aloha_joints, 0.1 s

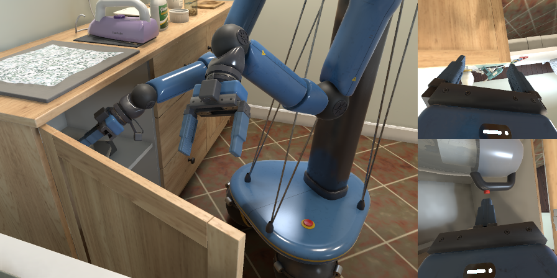R joints -11 23 58 -27 -26 31, 748 -130 189, 86 -4 -52, 4 100 -1, 0. L joints -5 9 120 -40 -93 21, 553 319 381, 49 61 -62, -60 76 26, 94. Torso joints 485. Camera 764 772 702, -36 -78 -52, -91 42 0
[-0.088, 0.155, 2.086, -0.706, -1.618, 0.363, 1.00, -0.194, 0.407, 1.021, -0.475, -0.457, 0.546, 0.00, 0.485]

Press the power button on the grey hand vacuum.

[-0.088, 0.155, 2.086, -0.706, -1.617, 0.364, 1.00, -0.198, 0.254, 1.269, -0.331, -0.535, 0.383, 0.43, 0.485]
